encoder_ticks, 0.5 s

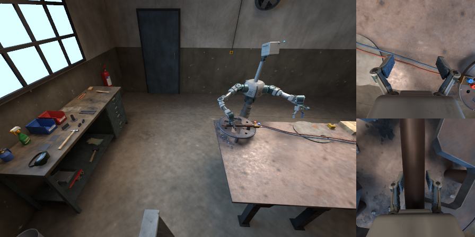R joints 63 47 -60 72 -87 77 -82, 587 -292 92, 8 44 -89, 98 12 15, 50. L joints 86 45 -55 86 -118 102 45, 627 332 351, 41 11 -91, 25 -97 0, 96. Torso joints 336. Base. Camera 2122 -824 1333, -80 -11 -60, -13 99 0
2764,2588,1363,2870,1056,2922,1112,50,3031,2555,1417,3026,705,3214,2563,96,336,0,0,2048

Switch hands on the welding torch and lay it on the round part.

2807,2603,1374,2900,1068,2970,1147,50,3031,2555,1417,3026,705,3214,2563,96,336,0,0,2048
